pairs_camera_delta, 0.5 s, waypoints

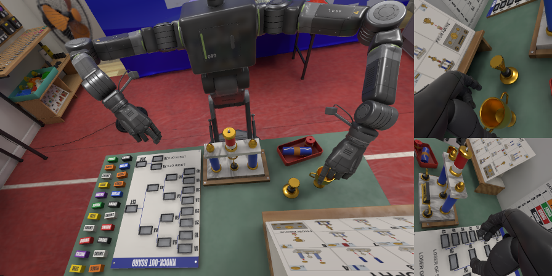R -194 -8 687, 18 58 79, 75 44 -49, 38, tips 15 20 124, 23 73 125, 6 73 125, -10 40 66, -21 39 59. L 413 111 665, 18 58 80, 69 -65 32, 62, tips 15 6 124, 15 -99 125, 6 -44 74, -10 -40 66, -22 -39 60. Base. Camera 1641, -18 -58 -80

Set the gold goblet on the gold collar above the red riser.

R: position x=+0 y=+0 z=+0 grip=-1 thumb thumb_x=+0 thumb_y=+0 thumb_z=+0 index index_x=+0 index_y=+0 index_z=+0 middle middle_x=+0 middle_y=+0 middle_z=+0 ring ring_x=+0 ring_y=+0 ring_z=+0 little little_x=+0 little_y=+0 little_z=-1 | L: position x=+6 y=+19 z=+25 grip=-13 thumb thumb_x=+0 thumb_y=-9 thumb_z=+0 index index_x=+0 index_y=+10 index_z=+0 middle middle_x=+0 middle_y=+0 middle_z=+0 ring ring_x=+0 ring_y=+0 ring_z=+0 little little_x=+0 little_y=+0 little_z=+0
